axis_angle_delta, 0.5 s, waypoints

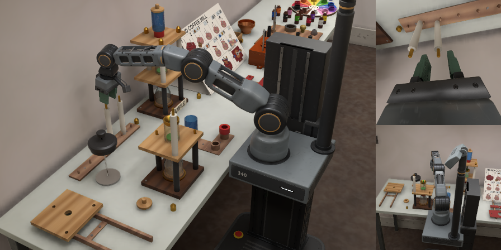R 205 -626 1055, 0 -17 -99, 100 3 0, 38. Base. Camera 1387 480 2006, -70 -44 -57, -52 86 -3

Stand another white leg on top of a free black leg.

position: -0.1 -2.0 -8.2; rotation: -0.58 0.06 -0.81 0.6
base: 0.0 0.0 0.0
